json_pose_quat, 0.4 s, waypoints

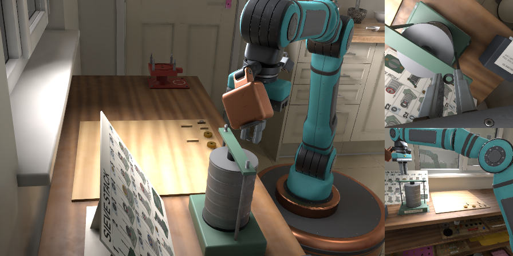R 692 480 285, 0 0 -100, -60 80 0, 15. Camera 1098 1099 647, -37 -82 -44, -93 37 7
{"arm": {"position": [0.692, 0.480, 0.285], "rotation": [0.002, 0.316, -0.949, 0.000], "gripper": 0.015}}

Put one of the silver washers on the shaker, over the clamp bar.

{"arm": {"position": [0.712, 0.515, 0.283], "rotation": [0.002, 0.341, -0.940, 0.001], "gripper": 0.010}}
